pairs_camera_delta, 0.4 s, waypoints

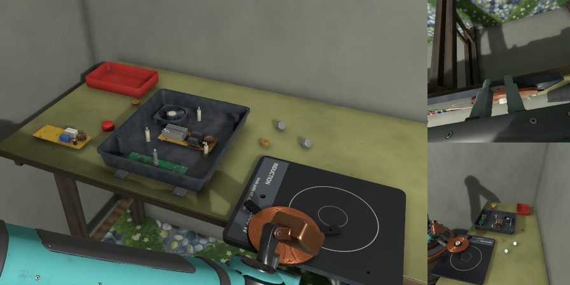R 105 235 747, 28 14 95, -92 -24 30, 20. Base. Camera 639, 1 -80 -59

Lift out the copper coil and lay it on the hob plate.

position x=+0 y=+1 z=+1 rotation rx=-0.6 ry=-0.6 rz=-0.1 grip=+12 | base forward=+0 left=+0 turn_left=+0.0
